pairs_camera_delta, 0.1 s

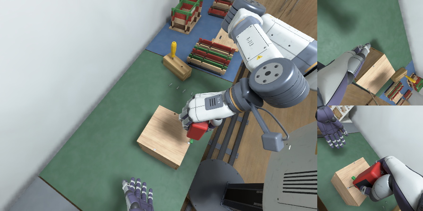R 114 61 439, 2 48 87, -100 -7 6, 35, tips 22 23 124, 21 75 126, 4 71 125, -12 65 122, -27 68 109. L -35 201 450, 31 -76 57, 38 -44 -81, 30, tips 55 -104 75, 27 -144 97, 4 -154 102, -18 -145 97, -40 -123 85. Base. Camera 773, -3 -47 -88

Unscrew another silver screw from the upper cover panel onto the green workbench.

R: position x=+2 y=+2 z=+3 grip=-15 thumb thumb_x=+0 thumb_y=+39 thumb_z=-16 index index_x=+0 index_y=-27 index_z=-7 middle middle_x=+0 middle_y=-13 middle_z=-5 little little_x=+0 little_y=+0 little_z=+0 | L: position x=+0 y=+0 z=+0 grip=+1 thumb thumb_x=+1 thumb_y=+0 thumb_z=+0 index index_x=+0 index_y=+0 index_z=+0 middle middle_x=+0 middle_y=+1 middle_z=+0 ring ring_x=+0 ring_y=+0 ring_z=+0 little little_x=+0 little_y=-1 little_z=-1 | base forward=+0 left=+0 turn_left=+0.0
